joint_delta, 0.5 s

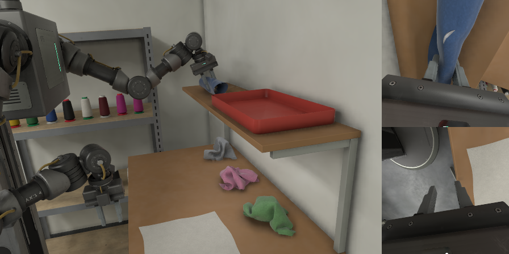R joints -16 21 -37 128 20 -100 -67, 252 -194 87, 7 0 -100, 100 -1 7, 39. L joints 55 -5 6 75 -19 -112 -77, 721 223 399, 34 -1 -94, -94 6 -34, 27. Torso joints 944. Base. Camera 358 -959 592, 20 93 -30, 97 -23 -7

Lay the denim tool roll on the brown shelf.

R500500500500500500501500 L482496503525498488499496 B500500500
